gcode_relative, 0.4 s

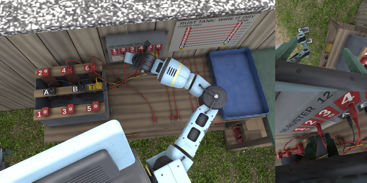R 612 -348 1049, 63 15 -76, -40 -78 -49, 22. L 356 317 1101, 0 -1 -100, 93 -36 0, 110. Base. Camera 123 -149 2075, 28 -15 -95, -45 -89 1

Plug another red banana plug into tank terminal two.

T1 G91 G1 X-41.2 Y-2.9 Z17.7 A0.1 B6.6 C-25.0 S22.1
